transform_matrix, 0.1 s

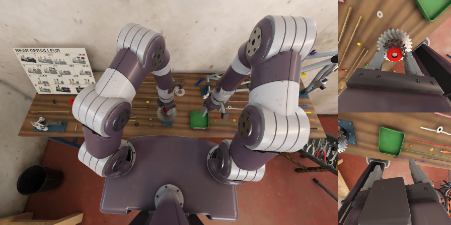R 332 -194 977, -1 1 -100, 39 -92 -1, 79. L 353 34 939, 0 -1 -100, -84 -54 0, 54. Base. Camera 2 2 1667, 41 2 -91, 5 -100 0
right matrix: 0.922 0.387 -0.007 0.332 0.387 -0.922 0.006 -0.194 -0.004 -0.008 -1.000 0.977; gripper: 0.079
left matrix: 0.542 -0.841 0.001 0.353 -0.840 -0.542 -0.005 0.034 0.005 0.002 -1.000 0.939; gripper: 0.054
base: 0.000 0.000 0.000

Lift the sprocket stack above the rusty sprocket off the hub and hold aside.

right matrix: 0.922 0.387 -0.007 0.332 0.387 -0.922 0.006 -0.194 -0.004 -0.008 -1.000 0.976
left matrix: 0.542 -0.840 0.000 0.353 -0.840 -0.542 -0.005 0.034 0.004 0.002 -1.000 0.938; gripper: 0.070
